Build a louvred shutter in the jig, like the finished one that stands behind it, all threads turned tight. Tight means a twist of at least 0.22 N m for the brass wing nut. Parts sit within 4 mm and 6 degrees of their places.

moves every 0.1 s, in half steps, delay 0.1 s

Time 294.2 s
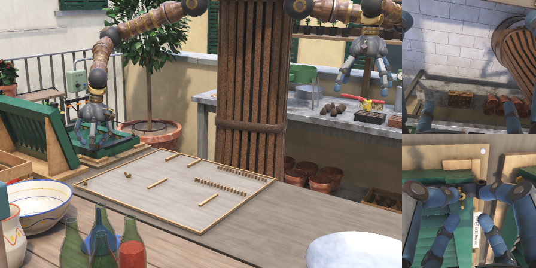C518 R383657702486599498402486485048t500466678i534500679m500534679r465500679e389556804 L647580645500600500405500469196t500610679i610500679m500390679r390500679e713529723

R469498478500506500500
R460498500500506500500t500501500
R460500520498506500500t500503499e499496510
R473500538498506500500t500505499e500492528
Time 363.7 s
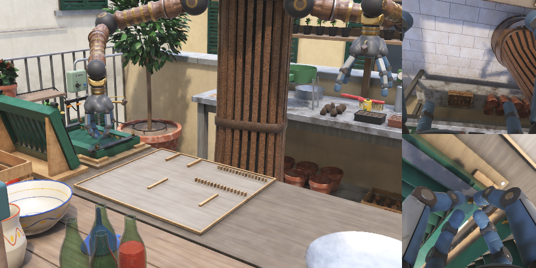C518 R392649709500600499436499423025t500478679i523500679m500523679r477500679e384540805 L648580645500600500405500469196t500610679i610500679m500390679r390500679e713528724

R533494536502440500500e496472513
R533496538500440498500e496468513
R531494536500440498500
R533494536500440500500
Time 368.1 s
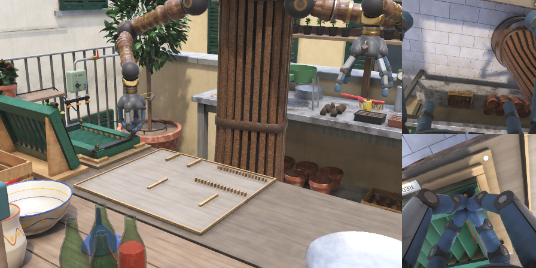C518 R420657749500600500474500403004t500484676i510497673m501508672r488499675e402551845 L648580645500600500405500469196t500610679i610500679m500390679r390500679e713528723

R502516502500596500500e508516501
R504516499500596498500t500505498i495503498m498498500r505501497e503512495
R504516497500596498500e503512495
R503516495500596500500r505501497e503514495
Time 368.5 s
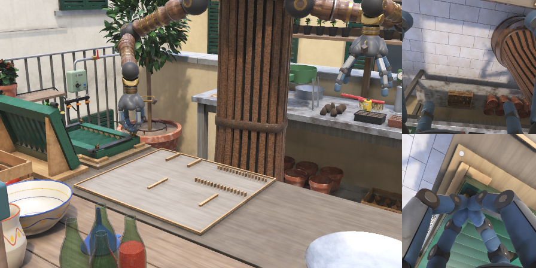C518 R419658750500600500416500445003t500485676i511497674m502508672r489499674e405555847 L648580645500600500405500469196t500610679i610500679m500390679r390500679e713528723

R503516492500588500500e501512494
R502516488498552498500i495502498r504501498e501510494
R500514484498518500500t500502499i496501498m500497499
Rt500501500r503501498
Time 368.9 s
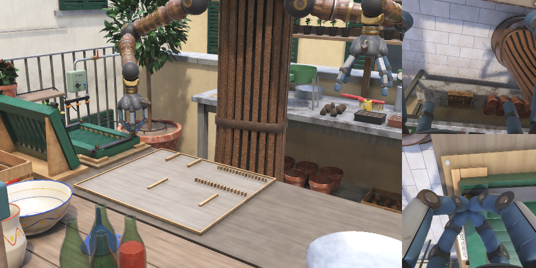C518 R420658752501600501400501490003t500488675i511500674m500510674r488500674e406555848 L648580646500600500405500469196t500610679i610500679m500390679r390500679e713528723

Rt500500501i497500499m500497499r503500499
R497502496500500500500r502500499
hold
Rr503500498
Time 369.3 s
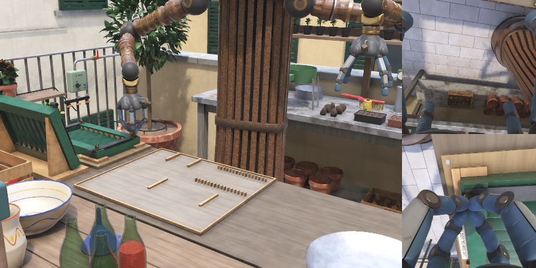C518 R420658752501600502401501490004t500487676i511499675m500511675r488500675e405554848 L648580645500600500405500469196t500610679i610500679m500390679r390500679e713528723

hold
Rt500501499
R500500502500500500500
hold
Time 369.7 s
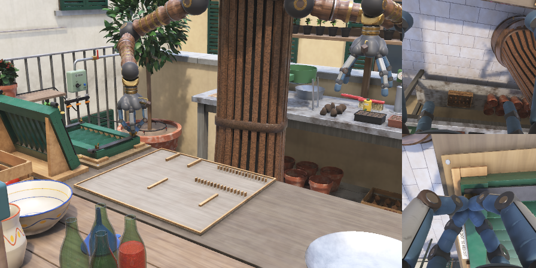C518 R420658752501600502401501490004t500487675i511499675m500511675r488500675e405554847 L648580645500600500405500469196t500610679i610500679m500390679r390500679e713528723

hold
hold
Rt500502500
R500500502500500500500
hold
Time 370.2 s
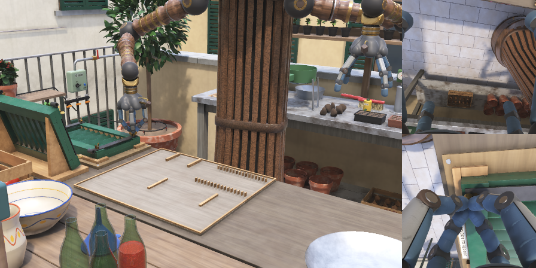C518 R420658752501600503401501490005t500487675i511499675m500511675r488499675e405554848 L648580645500600500405500469196t500610679i610500679m500390679r390500679e713528723

R500500502r504501499
hold
R500502498498498500500m500498499r503500499e496494499
R500510488494488503500t500498500i502501500m500502500r498500500e479480483
R500514482494478503500t500493502i508501503m500508503r492500503e458460461
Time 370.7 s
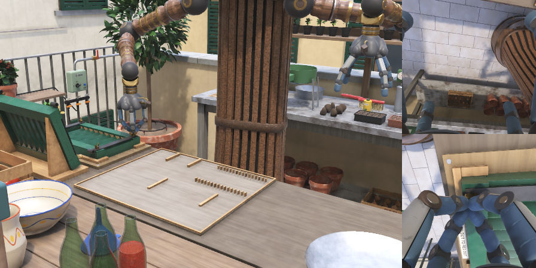C518 R420658752501600503401502489005t500487676i512499675m500511675r488500675e405553847 L648580645500600500405500469196t500610679i610500679m500390679r390500679e713528723

R500510482496474501500t500490503i511500503m500511503r489500503e451448452
R500506484498480498500t500488505i509500503m500509503r491500503e460452457
R502502488498490498500t500488505i511500505m500506502e481476476
R505496489t500488505i510500505m501504501e495494491
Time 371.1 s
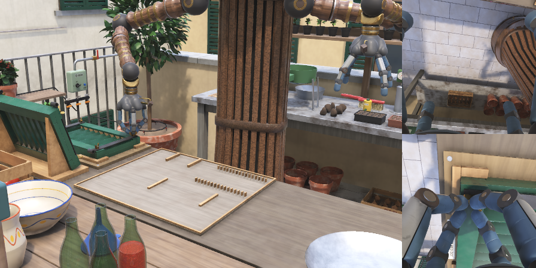C518 R419659751500600501404500473016t500484675i516500675m499520678r479500678e396542840 L647580645500600500405500469196t500610679i610500679m500390679r390500679e713528723

R509486491498500500500t500488505i510501504m500501500
R511476490t500489505i504500502
R511468490t500490505i499500499
R498472500t500494503i497500499
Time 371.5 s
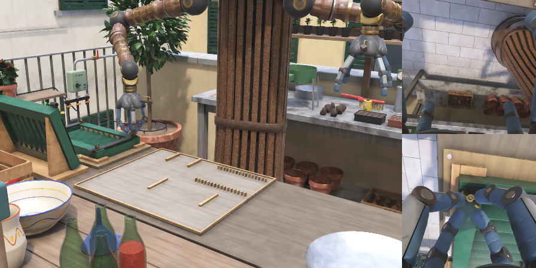C518 R419656750500600500404500471027t500476679i526500680m500523679r478500679e395539839 L647580645501600500405501469196t500610679i610500679m500390679r390500679e713528723

R469484521t500504499e500466516
R457496528t500506497e495454511
R472500518t500506497e494468501
hold
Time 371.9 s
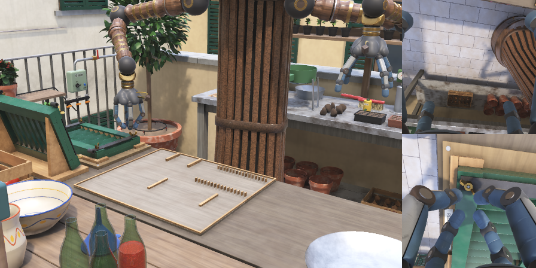C518 R414652752500600500404500471029t500474680i523500679m500523679r478500679e394532841 L648580645500600500405500469196t500610679i610500679m500390679r390500679e713528723

R498500502
hold
R504500499500490500500t500504500i496500500m500496500r504500500
R514506496500462500500t500504498i493500497m500493497r506500497
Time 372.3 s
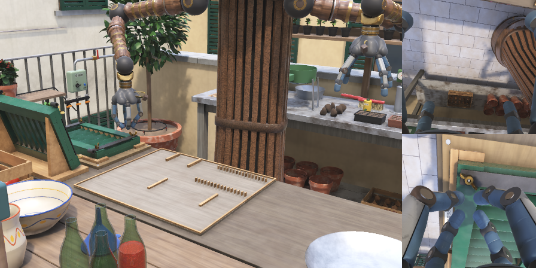C518 R413652753500600500404500471027t500477679i523500679m500523679r478500679e394530841 L647580645500600500405500469196t500610679i610500679m500390679r390500679e713528723

R519508493500440500500t500501500i499500500m500499500r501500500
R519504491500434500500t500502499i496500498m500497498r503500498e473468447
R517500492500438500500t500509496i486500493m500487493r514500493e474466447
R517500494500444500500t500502501i499500501m500499501r500500501e478468455
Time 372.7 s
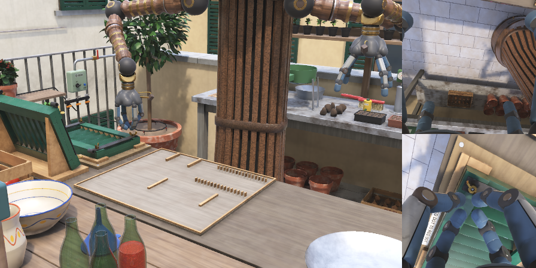C518 R416653751500600500422500437020t500480678i519500678m500519678r481500678e389525834 L648580645500600500405500469196t500610679i610500679m500390679r390500679e713528723

R516500496500452500500t500504498i494500497m500494497r506500497e482474458
R512498496500462500500t500495503i507500504m500507504r493500504e485476466
R508500499500474500500t500497502m500504503
R504504499
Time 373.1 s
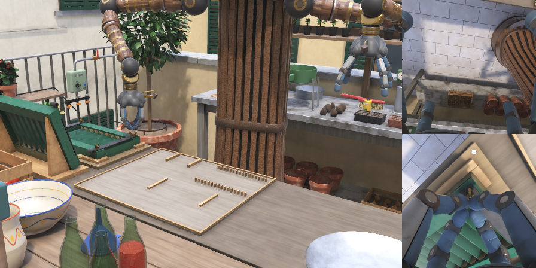C518 R419653749500600500448500415009t500485677i513500676m500514676r487500675e385519824 L648580645500600500405500469196t500610679i610500679m500390679r390500679e713528724

R500508502500498500500
R500516502
R500520502
R500520502
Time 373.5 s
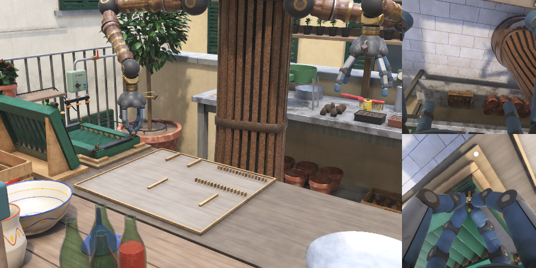C518 R420655749500600500455500410018t500481679i518500679m500519679r481500678e385520823 L648580645500600500405500469196t500610679i610500679m500390679r390500679e713528724

R500516502
R500512502
R500508502500508500500
R500504502500530500500
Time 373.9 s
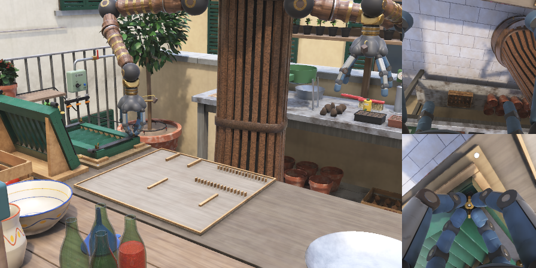C518 R420659749500600500455500411018t500481679i518500679m500518679r481500678e385524822 L648580645500600500405500469196t500610679i610500679m500390679r390500679e713528724

R500500502500552500500
R500498502498568500500e525546547
R501500504498578500500
R502500502500580500500t500502499
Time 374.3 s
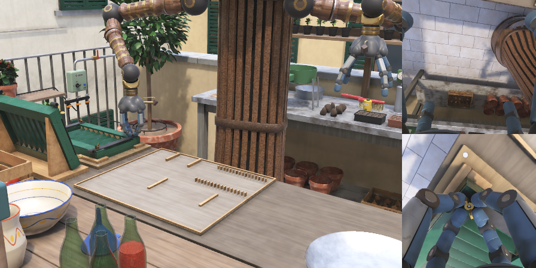C518 R420660749500600500427500432020t500480680i519500679m503519680r481500678e389531830 L648580645500600500405500469196t500610679i610500679m500390679r390500679e713528724

R504500497500580500500m495498499e534560540
R503500495500580500500m489498499e519534518
R503500495498568500500t500503498m487497498e504508501
R501500494498538500500i498501499m484497498
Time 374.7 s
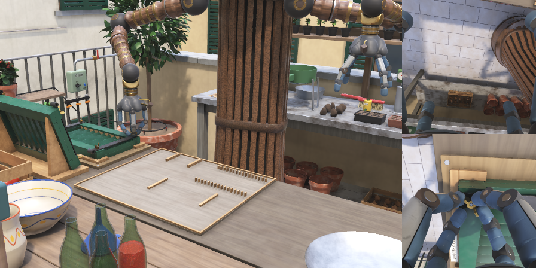C518 R420660750500600501401500486022t500479680i520499679m511521679r481500678e395542839 L647580645500600500405500469196t500610679i610500679m500390679r390500679e713528723

Rt500504498m483496498
R499500494i497501499m481496498
Rm480495498
R500500502500500500500t500505498i497501499m479495498
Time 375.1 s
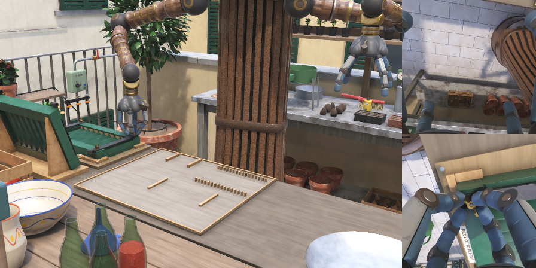C518 R420660750500600501400500501022t500480679i520499679m510521679r481500678e395542839 L648580645500600500405500469196t500610679i610500679m500390679r390500679e713528723

Rm478494498
Ri497501499m477494497
Rt500505498i497501499m476493497
R500500502500500500500m475493496
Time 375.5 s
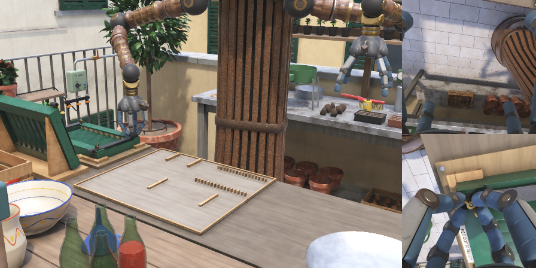C518 R420660750500600501400500500021t500480679i519500679m509521679r481500678e395541838 L648580645500600500405500469196t500610679i610500679m500390679r390500679e713528723

Ri497501499m474492496
Rt500505497m473492495
R501500504m472492495
R501500504500504500500t500504497i499501499m472493494r498500501
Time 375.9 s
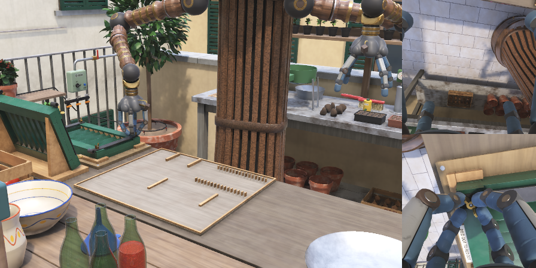C518 R420660750500600501400500498021t500480680i519500679m508521680r481500678e395541838 L648580645500600500405500469196t500610679i610500679m500390679r390500679e713528723

R500500500498486500500t500497497i506501499m474500495r492500501
R499500496498458500500t500495497i509501499m473503494r491500500
R500498498500446500500t500493498i510500500m473504494
R498494502500450500500t500494499i506499501m476504496e475456463
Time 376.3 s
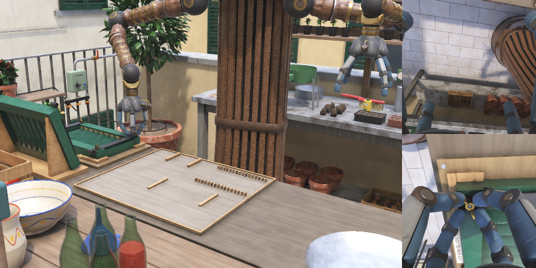C518 R420660749500600500401500487022t500479678i520501678m503521678r478500679e393538835 L648580645500600500405500469196t500610679i610500679m500390679r390500679e713528724

R501494504500468498500t500497500i502499501m491502498
R500492502t500499502m513503504
R500486502m519502505
R500480502m517501504
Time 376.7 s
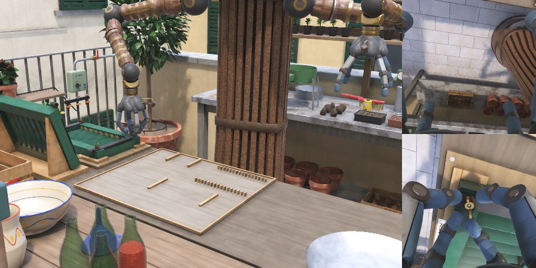C518 R420659749500600500410500457035t500472677i528500679m481526675r472500678e389531831 L648580645500600500405500469196t500610679i610500679m500390679r390500679e713528723

R500476502m510500502
R500470502
R500450502
R503430506e497444506
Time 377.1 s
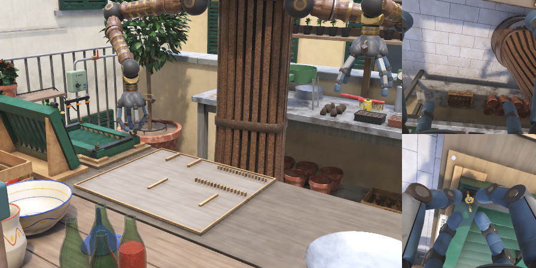C518 R420654749500600500410500457036t500472678i528500679m500528679r472500678e389528832 L648580645500600500405500469196t500610679i610500679m500390679r390500679e713528723

R510418515e500430518
R515414522e506428525
R520420530500500500500e512432531
R523428533e516438530
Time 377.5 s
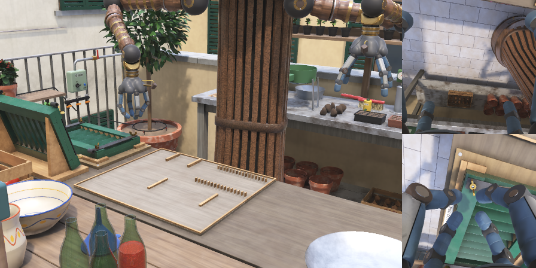C518 R422636752500600500409500458036t500472678i528500679m500528679r472500678e390513836 L648580645500600500405500469196t500610679i610500679m500390679r390500679e713528723

R518446528
R511468519
R505486507
hold
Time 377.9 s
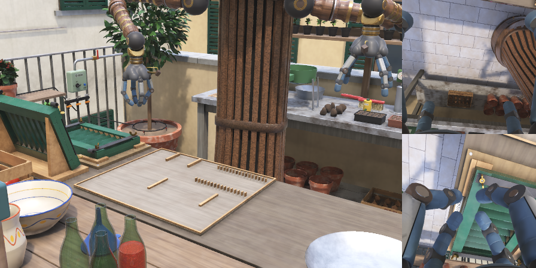C518 R426624757500600500409500458036t500472678i528500679m500528679r472500678e393503842 L648580645500600500405500469196t500610679i610500679m500390679r390500679e713528723

hold
hold
hold
hold
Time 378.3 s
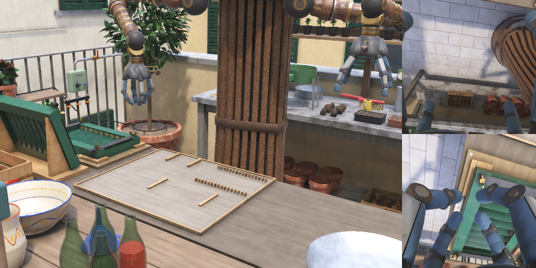C518 R426624757500600500409500458036t500472678i528500679m500528679r472500678e393503842 L647580645500600500405500469196t500610679i610500679m500390679r390500679e713528723

hold
hold
hold
hold
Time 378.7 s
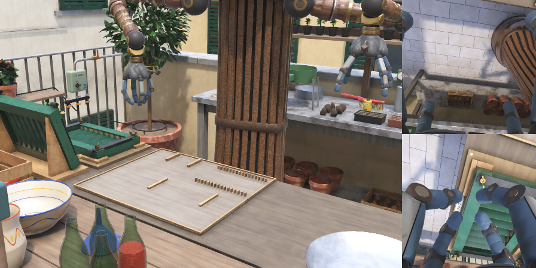C518 R426624757500600500409500458036t500472678i528500679m500528679r472500678e393502842 L648580645500600500405500469196t500610679i610500679m500390679r390500679e713528723

hold
hold
hold
hold
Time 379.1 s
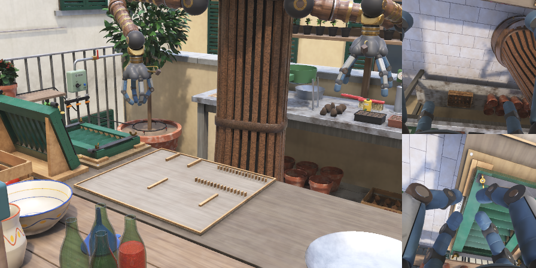C518 R426624757500600500409500458036t500472678i528500679m500528679r472500678e393503842 L648580645500600500405500469196t500610679i610500679m500390679r390500679e713528723

hold
hold
hold
hold
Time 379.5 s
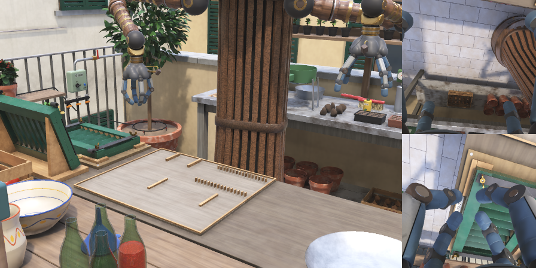C518 R426624757500600500409500458036t500472678i528500679m500528679r472500678e393502842 L648580645500600500405500469196t500610679i610500679m500390679r390500679e713528723

done
